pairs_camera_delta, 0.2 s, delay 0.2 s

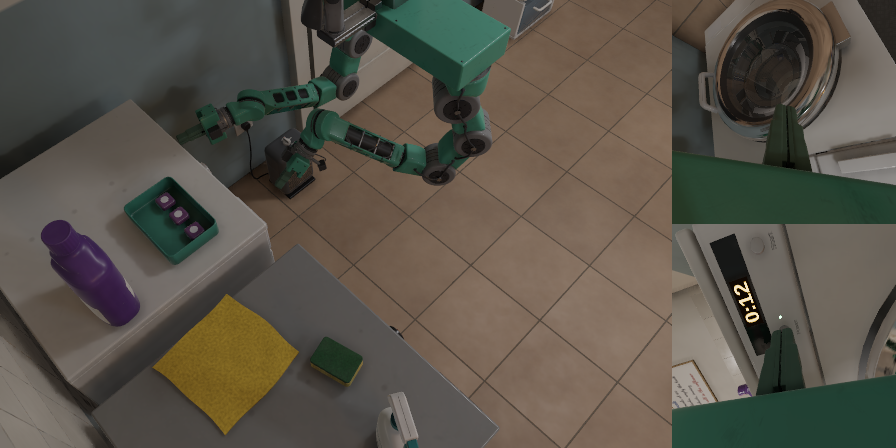R -460 -236 1696, -87 47 -17, 12 53 84, 0. L -175 -107 1743, -58 70 41, 8 55 -83, 0. Base. Camera 2053, -3 -54 -84

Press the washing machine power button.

R: position x=+16 y=-13 z=+8 grip=+1 | L: position x=+1 y=-1 z=+1 grip=+1
